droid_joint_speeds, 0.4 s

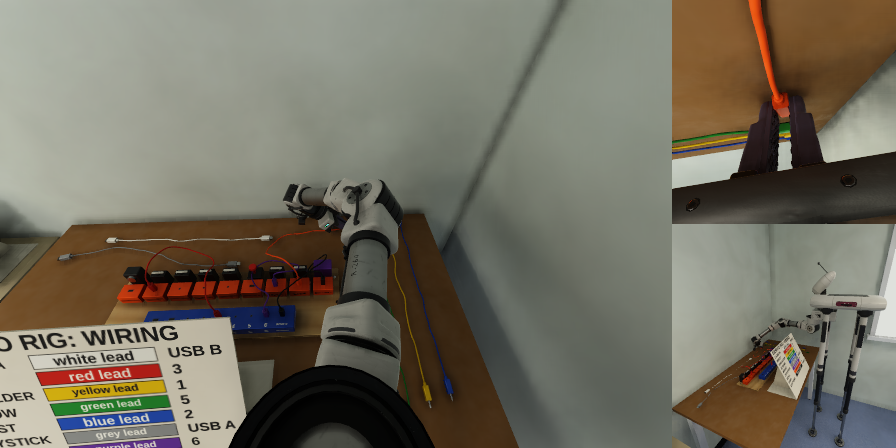R joints 18 92 -127 64 -107 86 -47, 874 -62 817, 10 -70 -71, 99 16 -1, 11. Torso joints 687. Base. Camera 250 -3 1479, 69 -3 -72, -4 -100 0

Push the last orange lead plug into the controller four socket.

[0.11, 0.12, 0.06, 0.18, 0.03, -0.04, -0.05, 1.00, 0.000, 0.000, 0.000, 0.000]
